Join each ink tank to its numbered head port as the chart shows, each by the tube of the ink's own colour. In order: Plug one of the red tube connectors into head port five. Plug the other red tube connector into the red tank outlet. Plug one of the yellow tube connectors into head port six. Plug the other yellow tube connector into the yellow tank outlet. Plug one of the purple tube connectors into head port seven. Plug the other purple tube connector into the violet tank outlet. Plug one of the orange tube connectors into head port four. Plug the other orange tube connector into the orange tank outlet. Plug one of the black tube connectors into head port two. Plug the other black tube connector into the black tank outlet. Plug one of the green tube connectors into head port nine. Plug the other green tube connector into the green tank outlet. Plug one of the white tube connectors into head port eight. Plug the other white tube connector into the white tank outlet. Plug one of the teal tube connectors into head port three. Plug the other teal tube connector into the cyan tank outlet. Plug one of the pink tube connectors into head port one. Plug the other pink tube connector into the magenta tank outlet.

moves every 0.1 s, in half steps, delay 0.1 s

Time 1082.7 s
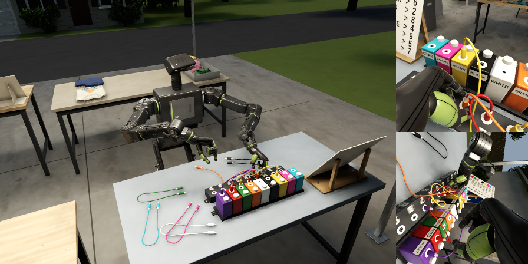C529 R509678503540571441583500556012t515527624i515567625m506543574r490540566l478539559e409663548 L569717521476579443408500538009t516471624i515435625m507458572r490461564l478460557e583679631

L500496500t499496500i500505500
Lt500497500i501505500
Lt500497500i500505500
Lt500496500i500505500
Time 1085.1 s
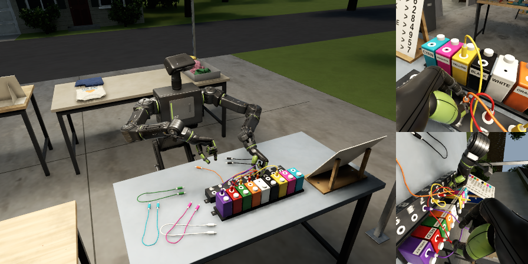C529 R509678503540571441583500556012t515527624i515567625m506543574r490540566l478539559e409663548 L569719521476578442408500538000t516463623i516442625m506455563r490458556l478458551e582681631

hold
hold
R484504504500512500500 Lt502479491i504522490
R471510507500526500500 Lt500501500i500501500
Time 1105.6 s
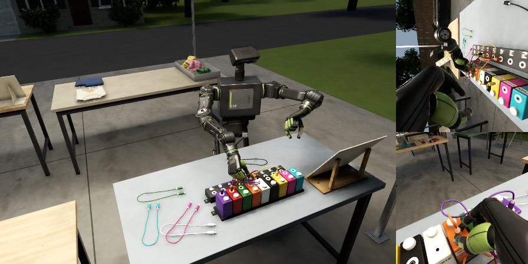C529 R552700492562574474462499408000t515538625i516559626m507545564r490543557l478541552e504670599 L611667527495571430600500492013t515473624i515433625m506456574r490460566l478461560e668657620

R500516504t504532484i507468483m500500499l500501499
R500516504
R500518504
hold
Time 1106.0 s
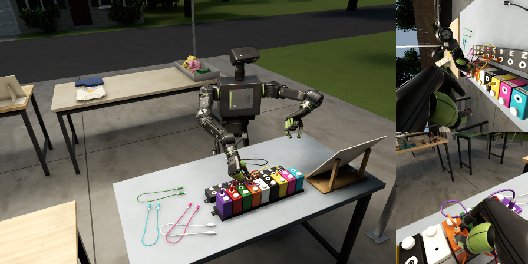C529 R552701492562574473462499408000t516538624i516559626m507545563r490543556l478542551e505671599 L611667528495571430600500492013t515473624i515433625m506456574r490460566l478461560e668657620

hold
R500518504
R500520506
hold
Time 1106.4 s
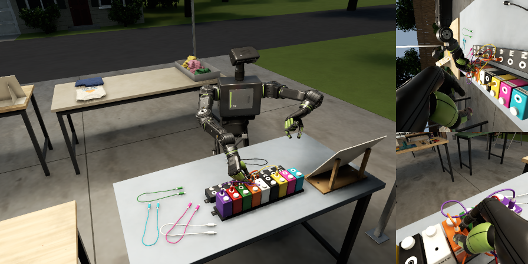C529 R552701492562573473462499408000t516538624i516559626m507545563r490543556l478542551e505671599 L611667527495571430600500492013t515473624i515433625m506456574r490460566l478461560e668657619

hold
hold
R501520504
hold
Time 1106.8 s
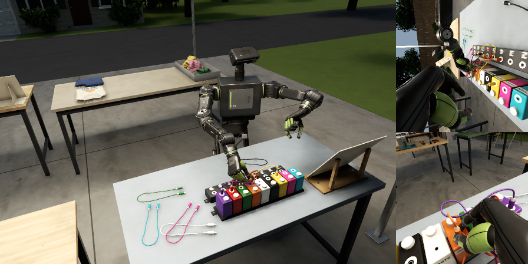C529 R552701492562573473461499408000t516539624i516559626m507545563r490543556l478542551e504672599 L611667527495571430600500492013t515473624i515433625m506456574r490460566l478461560e668657619

R500520504
hold
hold
R500520506
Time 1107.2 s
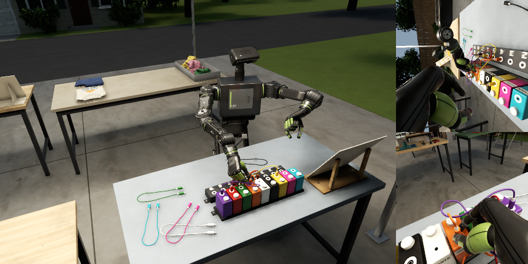C529 R552701492562573473462498408000t517538624i516559626m507545563r490543556l478542551e505672599 L611667528495571430600500492013t515473624i515433625m506456574r490460566l478461560e668657619

hold
R502512506
R502498506
hold
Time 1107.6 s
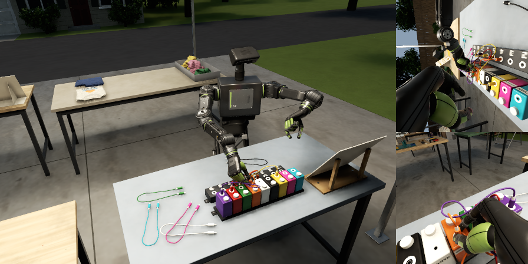C529 R552702492562574473461499408000t516539624i516559626m507545563r490543556l478542551e505672599 L611667527495571430600500492013t515473624i515433625m506456574r490460566l478461560e668657619

R500496506 L500496504
hold
hold
Ri507468484r499501500
Rt502522490i504476489m500500502r500500502l500499501
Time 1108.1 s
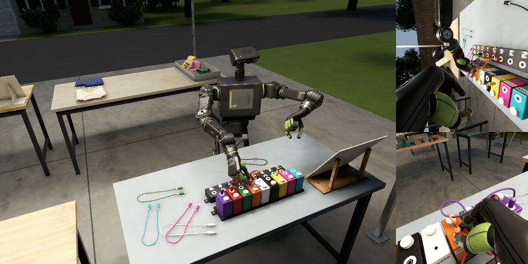C529 R552702492562574474461499408000t515539624i516559626m507545563r490543556l478542551e504672599 L611667527495571430600500492013t515473624i515433625m506456574r490460566l478461560e668657620

Rt500504497i501493497m500499504r500499504l501498505
Rt500490500i499505499m500497508r500498508
Rt499489500i498507499m499499509l500499504
R500496504t500488501i498507500
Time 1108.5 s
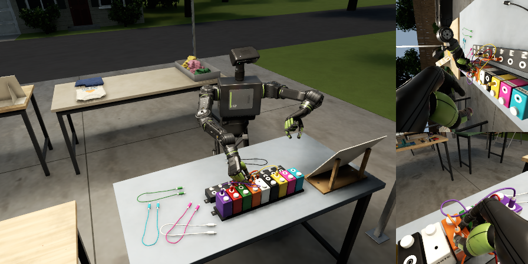C529 R552702492562574474462500408003t515534624i516562625m507543569r490541562l479540556e504672599 L611667527495571430600500492013t515473624i515433625m506456574r490460566l478461560e668657620

Rt500495500i498506500r500500502l500500502
Rt500499500
Ri499502500m500500501l500500502
Ri499501501r500499501
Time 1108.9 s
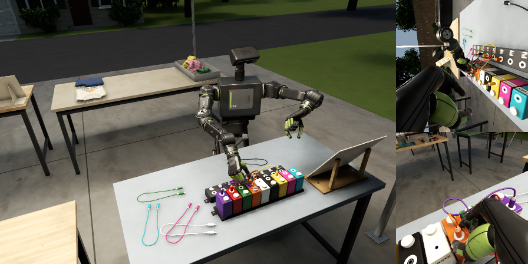C529 R552702492562574474462500408014t515527624i515568625m506544574r490541565l478540558e504672599 L611667527495571430600500492013t515473624i515433625m506456574r490460566l478461560e668657620

Rl501500501
hold
R496496506i500499500l501499501
R486486508500498500500
R473474514500494500500i500498500
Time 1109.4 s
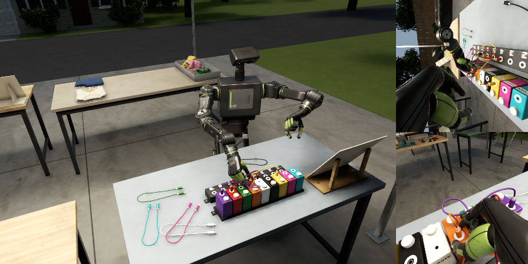C529 R552702492562574474462500408014t515527624i514569626m506543574r490540566l479540559e504672599 L611667527495571430600500492013t515473624i515433625m506456574r490460566l478461560e668657620

R466462523502492506500e460478502
R465458532505490513500
R471456543508486522500
R477460552511484528500
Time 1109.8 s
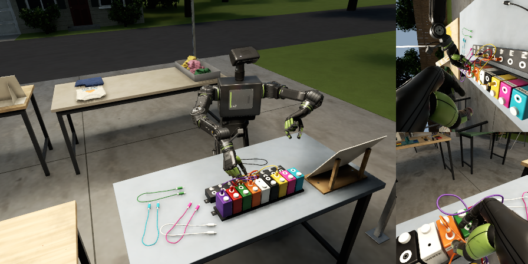C529 R546695496559578479467499406013t515527624i515567626m506543574r490540566l479539560e495668600 L611667527495571430600500492013t515473624i515433625m506456574r490460566l478461560e668657620

R484470555510486533500
R490484557509490535500
R495498560509492535500
R500508562509492535500
